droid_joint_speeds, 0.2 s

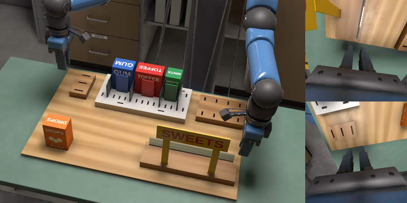R joints 0 29 79 0 -108 73, 601 -220 154, 0 0 -100, 96 29 0, 20. L joints 23 33 64 4 -97 84, 588 413 107, 2 -6 -100, -96 -28 0, 20. Torso joints 830. Base. Camera 1453 538 1078, -64 -32 -70, -49 87 5

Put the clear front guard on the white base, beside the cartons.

[0.00, 0.00, 0.00, 0.00, 0.00, 0.00, 0.78, 0.02, -0.01, -0.03, 0.01, 0.05, 0.01, 0.79, 0.000, 0.000, 0.000, 0.00]
